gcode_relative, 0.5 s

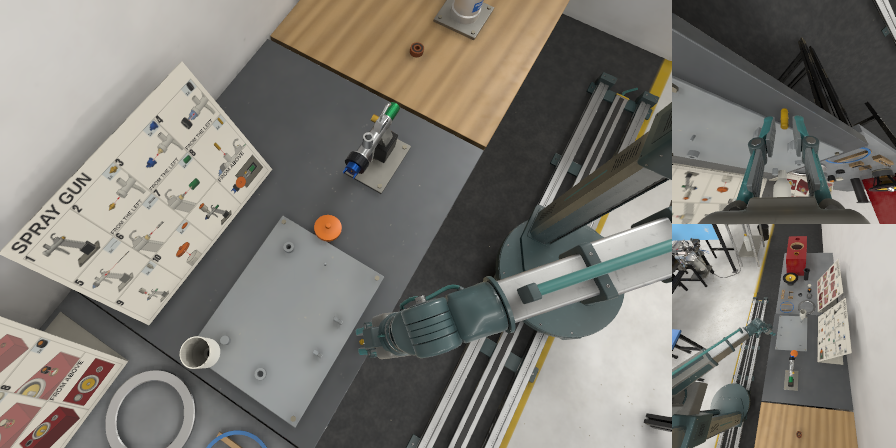R 591 -503 34, 21 -28 -94, 79 61 -1, 23. Base. Camera 653 -533 856, -27 -16 -95, -51 86 0

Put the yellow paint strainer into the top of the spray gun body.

G91 G1 X-0.2 Y0.4 Z-0.5 A0.0 B0.0 C0.0 S7.6
